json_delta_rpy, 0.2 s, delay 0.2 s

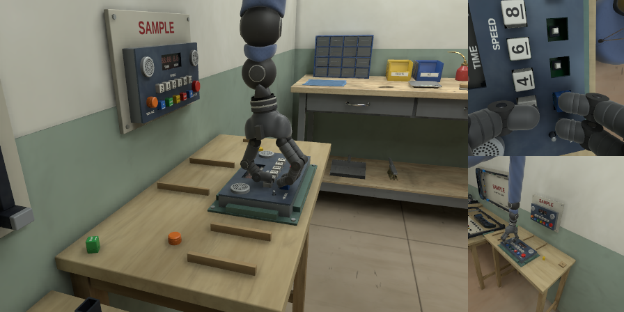R 324 -682 51, -2 17 -99, -9 98 17, 17, tips 0 -18 153, 15 22 160, -15 21 160. Base. Camera 1023 -329 404, -78 -53 -34, -55 83 -2

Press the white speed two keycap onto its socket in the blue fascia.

{"arm": {"position": {"x": 5.8, "y": -3.2, "z": 28.5}, "grip": 0.30, "thumb": {"thumb_x": 0.0, "thumb_y": -4.5, "thumb_z": 1.1}}}
